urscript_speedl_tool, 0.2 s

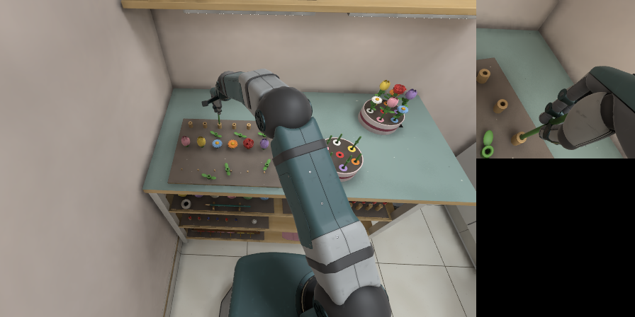R -81 671 708, 0 100 0, -34 0 94, 0, tips 15 38 125, 25 52 126, 6 54 126. Camera 790, 0 82 57, 100 0 0

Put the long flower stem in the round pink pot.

speedl(in_tool([-0.002, 0.000, -0.079, 0.00, 0.00, 0.00]), a=5)
rq_move(254)
set_thumb([0.000, -0.005, -0.004])
set_index([0.000, 0.000, 0.000])
set_middle([0.000, 0.010, -0.004])
